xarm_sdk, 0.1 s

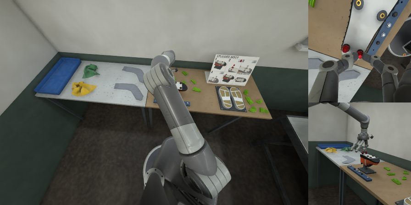R 608 387 185, 0 0 -100, -75 -66 -1, 8, tips 0 -15 175, 30 127 155, 0 16 176, -30 126 155. Camera 0 187 934, 44 23 -87, 45 -89 0
arm.set_servo_cartesian([608.1, 387.5, 184.9, -179.6, 0.0, -49.0])
arm.set_gripper_position(43)
arm.move_thumb(0.0, -15.1, 175.2)
arm.move_index(30.3, 126.8, 155.0)
arm.move_middle(0.0, 15.9, 175.8)
arm.move_ring(-30.3, 126.5, 155.0)

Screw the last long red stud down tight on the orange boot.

arm.set_servo_cartesian([606.7, 386.1, 183.6, -180.1, 0.1, -49.0])
arm.set_gripper_position(0)
arm.move_thumb(0.0, -6.2, 171.8)
arm.move_middle(0.0, 7.2, 172.5)
arm.move_ring(-30.3, 126.5, 154.9)
